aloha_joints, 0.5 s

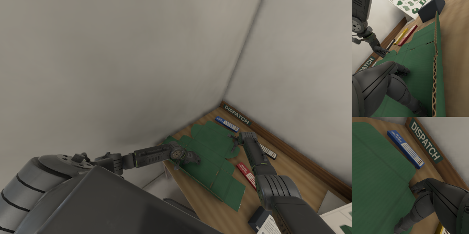R joints 42 5 -28 32 11 -51 30, 611 -184 25, -24 6 -97, 94 -22 -25, 81, tips 12 -10 103, 17 89 104, 3 90 105, -10 90 102, -24 88 86. L joints 14 28 -53 88 48 -40 -29, 393 47 13, -1 -4 -100, -45 89 -3, 81, tips 13 11 103, 18 -89 104, 4 -90 105, -11 -90 102, -24 -88 86. Torso joints 892. Base. Head 24 49. Camera 123 32 758, 59 26 -76, 40 -92 0
[0.243, 0.481, -0.917, 1.535, 0.836, -0.705, -0.498, 1.00, 0.013, 0.011, 0.103, 0.018, -0.089, 0.104, 0.004, -0.090, 0.105, -0.011, -0.090, 0.102, -0.024, -0.088, 0.086, 0.732, 0.088, -0.481, 0.567, 0.198, -0.888, 0.517, 1.00, 0.012, -0.010, 0.103, 0.017, 0.089, 0.104, 0.003, 0.090, 0.105, -0.010, 0.090, 0.102, -0.024, 0.088, 0.086, 0.892, 0.000, 0.000, 0.000, 0.411, 0.864]

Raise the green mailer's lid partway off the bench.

[0.250, 0.471, -0.924, 1.513, 0.836, -0.716, -0.500, 1.00, 0.014, 0.009, 0.103, 0.018, -0.089, 0.104, 0.003, -0.090, 0.106, -0.011, -0.090, 0.102, -0.024, -0.088, 0.086, 0.626, 0.134, -0.482, 0.795, 0.179, -1.003, 0.566, 1.00, 0.012, -0.010, 0.103, 0.018, 0.089, 0.105, 0.003, 0.089, 0.105, -0.010, 0.090, 0.102, -0.023, 0.087, 0.086, 0.891, 0.000, 0.000, 0.000, 0.411, 0.864]
